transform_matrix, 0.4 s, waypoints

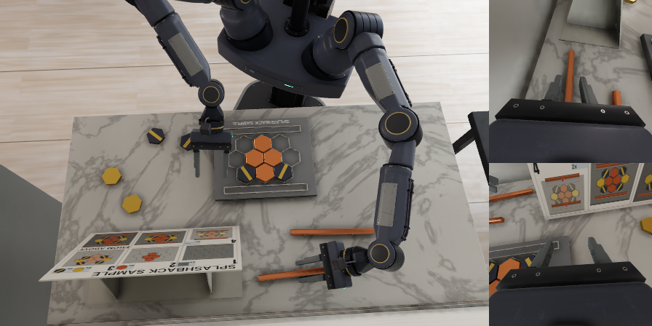R 591 -22 84, 72 30 -63, 38 -92 0, 67. L 731 309 54, 40 -67 -62, -86 -52 0, 33. Base. Camera 897 208 1091, -34 -15 -93, -41 91 1
right matrix: 0.583 0.384 0.716 0.591 0.245 -0.923 0.296 -0.022 0.775 0.003 -0.632 0.084; gripper: 0.067
left matrix: 0.321 -0.857 0.403 0.731 -0.529 -0.515 -0.674 0.309 0.786 0.003 -0.619 0.054; gripper: 0.033
base: 0.000 0.000 0.000

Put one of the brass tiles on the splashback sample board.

right matrix: 0.590 0.275 0.759 0.679 0.173 -0.961 0.214 -0.138 0.789 0.005 -0.614 0.084
left matrix: 0.321 -0.857 0.403 0.731 -0.530 -0.515 -0.673 0.309 0.785 0.002 -0.619 0.054
